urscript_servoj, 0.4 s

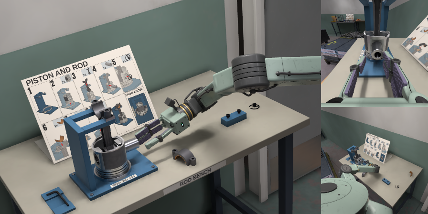R joints -55 105 124 103 150 93 -128, 798 327 837, 41 88 -25, 91 -42 0, 45. Torso joints 610. Base. Camera -101 1444 1711, 52 -71 -47, -83 -54 -11
servoj([-0.9677, 1.8380, 2.1688, 1.8009, 2.6216, 1.6291, -2.2402])
rq_move(159)
set_torso([0.610])
set_base([0.000, 0.000, 0.0000])

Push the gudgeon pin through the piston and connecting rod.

servoj([-1.0493, 1.8789, 2.1328, 1.8313, 2.5497, 1.5267, -2.2018])
